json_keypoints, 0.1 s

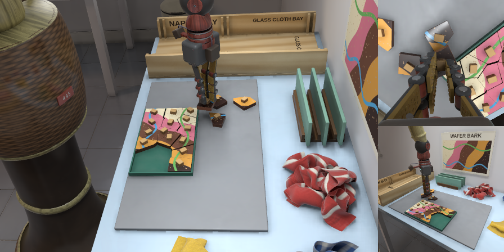R 526 188 83, 1 1 -100, -27 -96 -1, 13. Camera 970 -655 768, -40 66 -64, 89 45 -9
{"arm": {"points": [525.0, 187.3, 203.3, 530.5, 204.1, 83.5, 521.6, 172.7, 83.1]}}

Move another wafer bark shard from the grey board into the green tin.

{"arm": {"points": [509.6, 126.2, 203.7, 519.1, 138.5, 83.7, 501.5, 113.3, 83.6]}}
